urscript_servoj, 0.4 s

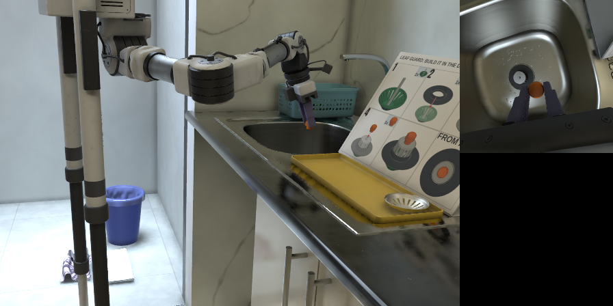R joints 81 85 -81 117 75 -88 48, 713 -186 914, 32 -8 -94, -22 -97 0, 25. Torso joints 603. Base. Camera -88 -1278 1196, 43 86 -28, 90 -44 4
servoj([1.4054, 1.4881, -1.4084, 2.0424, 1.3137, -1.5296, 0.8383])
rq_move(197)
set_torso([0.603])
set_base([0.000, 0.000, 0.0000])

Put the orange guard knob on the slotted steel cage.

servoj([1.2722, 1.4053, -1.5574, 2.0117, 1.1472, -1.4571, 0.9617])
rq_move(255)
set_torso([0.598])
set_base([0.000, 0.000, -0.0001])
